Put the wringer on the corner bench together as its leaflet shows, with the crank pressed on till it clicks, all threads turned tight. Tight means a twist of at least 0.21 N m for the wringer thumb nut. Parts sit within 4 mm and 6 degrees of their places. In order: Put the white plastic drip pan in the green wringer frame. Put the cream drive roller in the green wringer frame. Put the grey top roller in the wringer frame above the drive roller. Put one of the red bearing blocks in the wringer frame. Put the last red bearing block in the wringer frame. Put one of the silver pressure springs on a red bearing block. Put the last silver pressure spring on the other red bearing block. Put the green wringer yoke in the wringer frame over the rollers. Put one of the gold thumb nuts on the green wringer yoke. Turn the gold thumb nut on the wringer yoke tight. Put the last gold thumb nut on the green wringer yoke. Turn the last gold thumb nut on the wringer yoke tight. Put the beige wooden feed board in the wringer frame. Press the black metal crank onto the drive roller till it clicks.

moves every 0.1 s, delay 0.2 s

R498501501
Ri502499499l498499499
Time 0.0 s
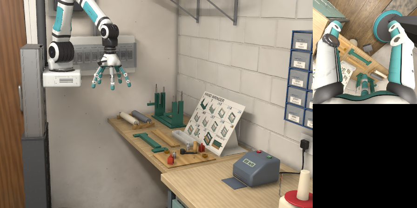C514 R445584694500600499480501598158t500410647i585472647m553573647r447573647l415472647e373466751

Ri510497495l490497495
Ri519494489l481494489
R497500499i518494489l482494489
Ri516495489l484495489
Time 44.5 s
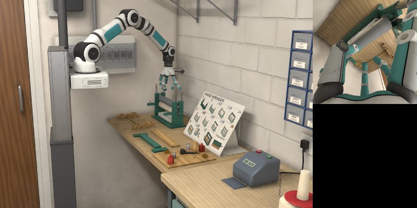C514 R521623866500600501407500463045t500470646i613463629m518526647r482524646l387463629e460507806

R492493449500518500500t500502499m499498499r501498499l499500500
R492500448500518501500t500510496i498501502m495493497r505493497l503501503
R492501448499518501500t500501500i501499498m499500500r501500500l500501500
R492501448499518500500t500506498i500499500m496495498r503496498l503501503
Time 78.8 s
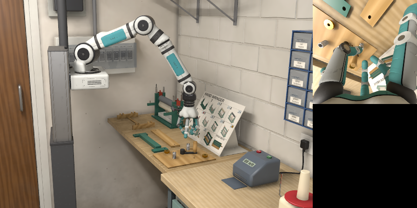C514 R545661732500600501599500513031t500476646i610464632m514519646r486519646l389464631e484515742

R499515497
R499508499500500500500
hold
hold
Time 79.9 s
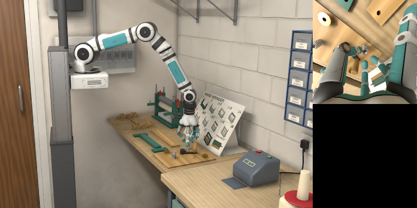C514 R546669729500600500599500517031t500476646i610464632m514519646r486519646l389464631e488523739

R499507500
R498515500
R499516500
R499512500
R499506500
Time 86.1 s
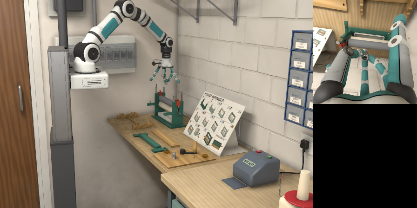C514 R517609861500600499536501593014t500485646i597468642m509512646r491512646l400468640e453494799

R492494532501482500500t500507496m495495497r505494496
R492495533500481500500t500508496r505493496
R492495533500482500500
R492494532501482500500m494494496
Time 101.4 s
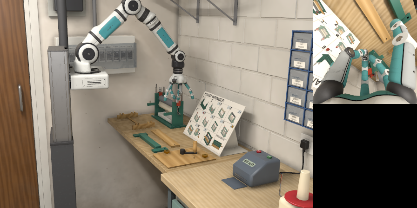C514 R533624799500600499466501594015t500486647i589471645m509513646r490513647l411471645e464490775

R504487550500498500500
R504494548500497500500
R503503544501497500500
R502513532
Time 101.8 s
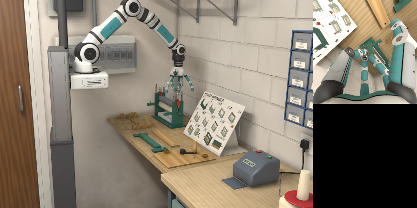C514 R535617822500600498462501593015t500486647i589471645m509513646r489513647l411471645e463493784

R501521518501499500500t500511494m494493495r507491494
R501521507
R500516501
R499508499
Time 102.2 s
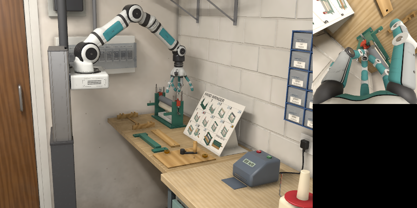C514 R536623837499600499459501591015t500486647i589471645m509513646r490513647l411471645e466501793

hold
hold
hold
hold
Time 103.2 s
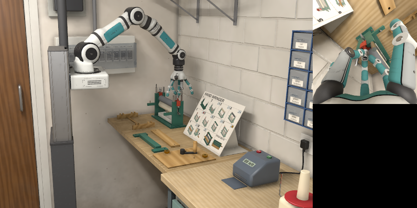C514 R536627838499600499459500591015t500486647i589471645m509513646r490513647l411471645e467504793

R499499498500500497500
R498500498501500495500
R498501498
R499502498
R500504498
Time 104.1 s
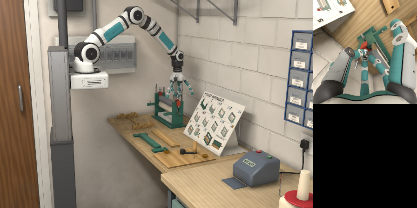C514 R536630837504600500459502591015t500486647i589471645m509513646r490513647l411471645e467503794

R499503498
hold
hold
hold
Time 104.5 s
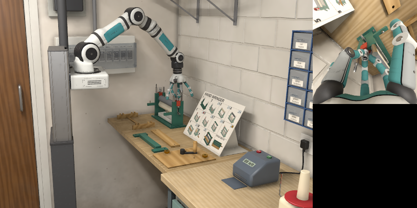C514 R536632837504600500459502591015t500486647i589471645m510512646r490513647l411471645e468504794

Rt500508496m495495497r504493496
Rt500503499m498498499r501497499
Rt500499500m500501500r500501500
hold
Rt500499499m501501499r500501499
Rr499501499
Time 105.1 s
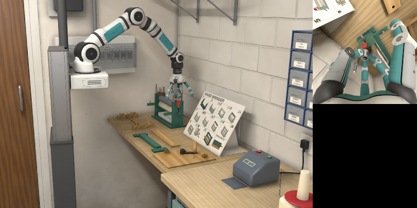C514 R536632837504600500459502591017t500485647i589471645m511513647r490514647l411471645e468504794

Rt500497500i502499499m502503500r498502500l498499499
Rt500492500i509497496m504505500r496505500l491497496
Rt500493500i513496493m503505501r497504500l487496493
Rt500496500i513496492r498502500l487496492
R499497499i512496491m500501501l488496491
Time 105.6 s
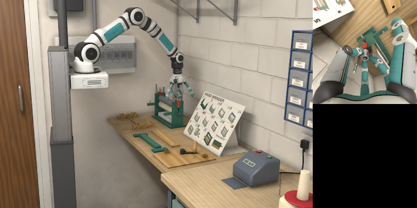C514 R536632837504600500459502591026t500479647i594470643m513517646r487517646l406470643e468504794

R499489498i511496492l489496491
R498479496500501500500t500498500m500501500r499501500
R493472488500505500500t500495500i505498496m503504500r497504500l495498496
R488471480500509500500t500492500i502499498m505507500r495507500l497499498
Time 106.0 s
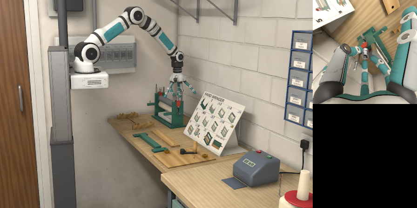C514 R536629837504600500459502591031t500477647i609465632m514519647r486519646l391465633e467503794

R483480472500514500500t500491500m506508500r495508500
R480491466500517501500
R479501463500518501500i502499498m502503500
R479507464500518501500i503499497
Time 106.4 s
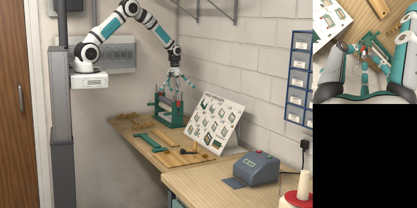C514 R530619828504600500475501597047t500468647i611464631m519526647r482525646l387463629e461493788

R479510465500518501500
R479512465500518500500i501500499
R479515465500518500500i501500499
R480517467500518501500
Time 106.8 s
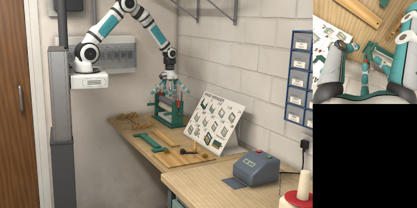C514 R522623812503600499503501600052t500466647i612463630m520527647r480527646l387463629e458487781

R481519468500518501500i502499498
R481521469500517500500
R482522469500517500500
R482523469501518500500i501500499
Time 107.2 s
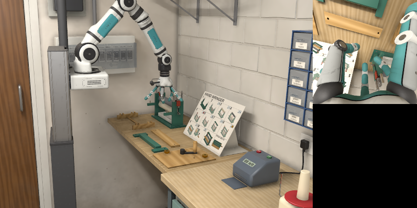C514 R513631798502600499531501595052t500466647i611464631m520527647r480527646l387463629e458485776

R483524470501518500500
R483526471500518500500
R483527472500518500500
R483527472500518500500
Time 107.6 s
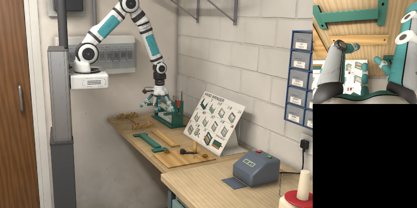C514 R506642784501600500556500583052t500466647i612464630m520527647r480527646l387463629e462487772

R483527472500518500500i502499498
R483528473500517500500
R485528474500516500500
R486527476500515501500i501500499
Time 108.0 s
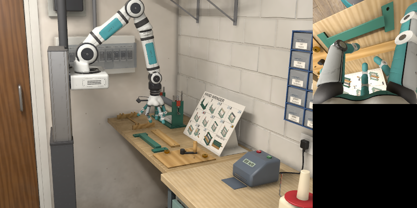C514 R498655772501600499577500564052t500466647i612464630m520527647r480527646l387463629e469493768

R488525481500513500500
R491523486500509500500
R494519491500505500500
R498515495500503500500
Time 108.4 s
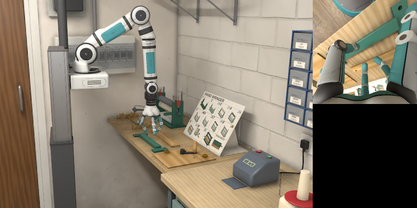C514 R493667763500600500589500546052t500466647i612464630m520527647r480527646l387463629e478503762

R500508498i502499498
hold
hold
Ri501500499
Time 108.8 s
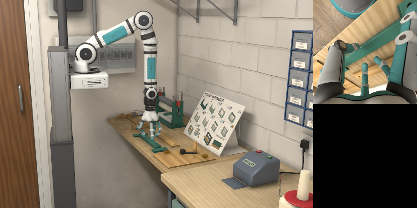C514 R492673761500600500590501543052t500466647i612464630m520527647r480527646l387463629e482509760

R499499500
hold
R499502500
R499508500
R499513499i502499498
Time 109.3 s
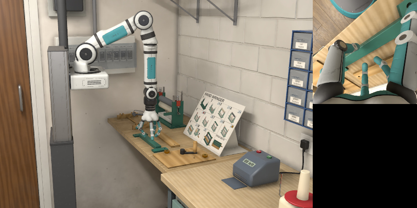C514 R492673762500600500590500543052t500466647i612464630m520527647r480527646l387463629e482509761

R498515499
R498513500500500499500
R499510500
R499507499
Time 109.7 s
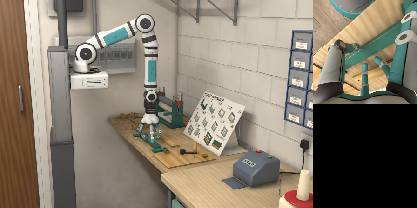C514 R492678762499600500590501543052t500466647i612464630m520527647r480527646l387463629e485514761

hold
hold
Rt500502500m499499500r500499500
Rt500505500m497496500r502496500
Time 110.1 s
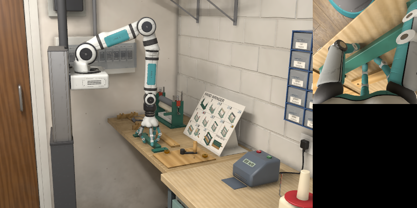C514 R492682762500600500590500543052t500466647i613463629m520527647r480527646l387463629e486517761

Rt500506500r503496500
Rt500506500m497495500r503496500
Rt500506500m497495500r503496500
Rt500506500m497495500r503496500
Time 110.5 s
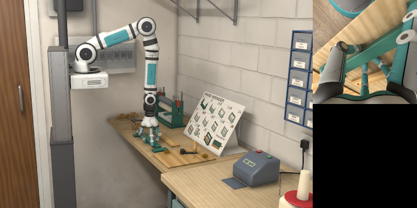C514 R492682762500600500590500543043t500471647i613463629m518524647r482524647l387463629e486517761

Rt500503498m498497498r501498499
Rt500513493i498501502m493490494r506491495l502501502
Rt500522487i495502505m488483489r511484490l505502504
Rt500526484i493502506m486480487r514481488l507502506
Ri493502506m488480488r512481489l506502505
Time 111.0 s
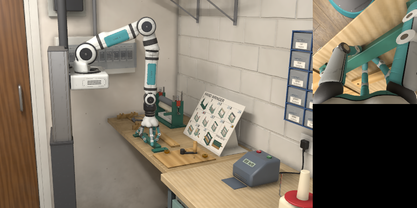C514 R492682762500600500590500543038t500474647i613463629m516522647r484522647l388463630e486517761

R500496499i494502505r510481489l506502505
R500492499i494502505m491480489r508481490l506502505
R499487500i494502504l506502504
R499483500
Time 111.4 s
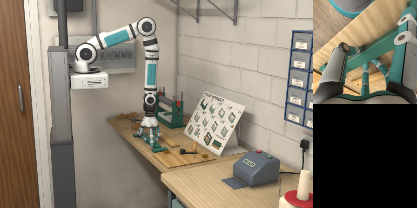C514 R492682762500600500590500543034t500476646i605466636m513521646r487522645l395466636e486517761

R499482500
R499484499i496502503m492479489l505501503
R499490499i494502503r507480490l506502503
hold
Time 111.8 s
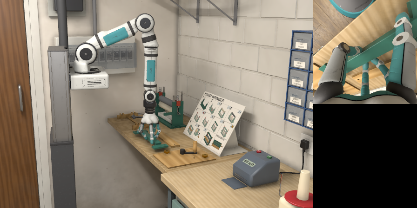C514 R492676762500600500590500543034t500476646i599468640m513521646r487521645l401468640e483512761

Ri498501501m493479489l504501502
Ri496501502l504501502
hold
Rm493478489r506480489
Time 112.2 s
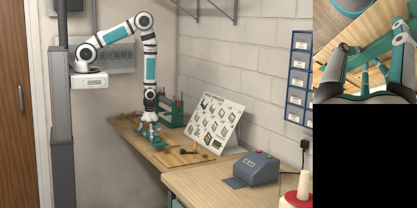C514 R492674762500600500590500543033t500475646i594470643m513521646r487521646l407470643e483510761

hold
R500498500
hold
Ri499501500m494478488r505479489
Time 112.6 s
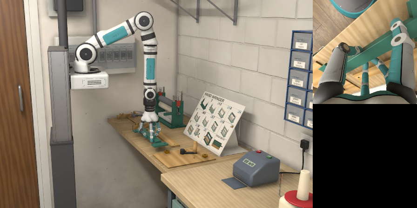C514 R492674762500600500590500543033t500475646i590471645m513521646r487521645l410471645e483510761

hold
hold
R499487501m495478489r504480490
R500475503
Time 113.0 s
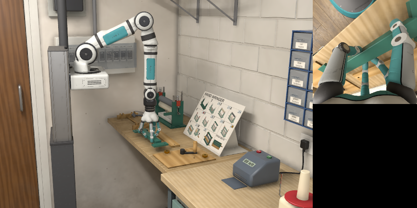C514 R492674762500600500590500543033t500475646i589471645m513521646r486521645l410471645e483510761

R503467511
R505464520
R508464531m496478489
R511465539
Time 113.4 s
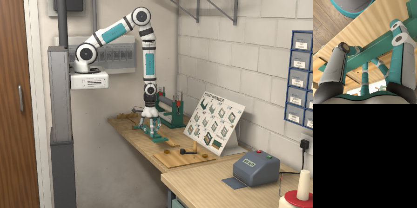C514 R493666764501600500590499543033t500475646i589471645m513520646r486520645l410470645e478502762

R513467543
R513469544501501500500m497478489r503480490
R512470545
R513470545
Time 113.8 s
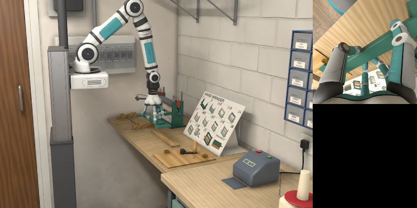C514 R497651781501600500590500543033t500475646i589471645m513520646r486520645l410470645e467492772

R513471545
R513472545
R514473546m498478489r502480490
R514474546
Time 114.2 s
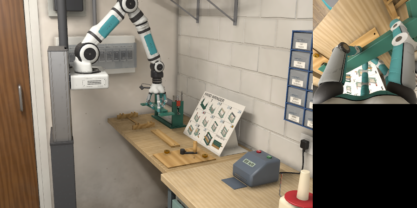C514 R503639802501600500591500542033t500475646i589471645m514520646r486520645l410470645e458487780

R513475546
R513475547501501500500r501480491l501501500
R514476547
R514477547m499478489
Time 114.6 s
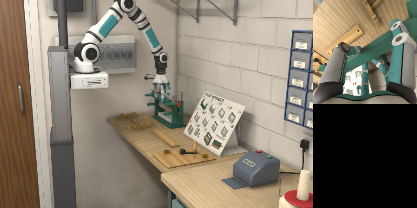C514 R509629823500600500591500542033t500474646i589471645m514520646r486520645l410470645e455487786

R513479548
R513479548
R513481546
R512484543t500527484m500478490r500480491
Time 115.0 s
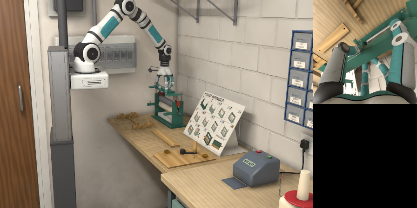C514 R515620845500600500591500541033t500474646i589471645m514520646r486520645l411471645e454491794

R510490537
R508497529
R505505518
R502509507
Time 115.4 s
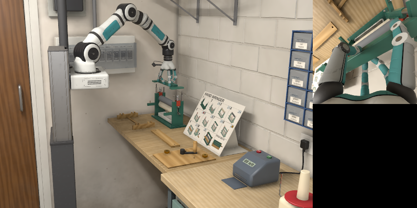C514 R521614865500600500591500541033t500474646i589471645m514520646r486520645l411471645e457500803

R500505501m501478490r499480491
R500499499
hold
R499497498501501500500
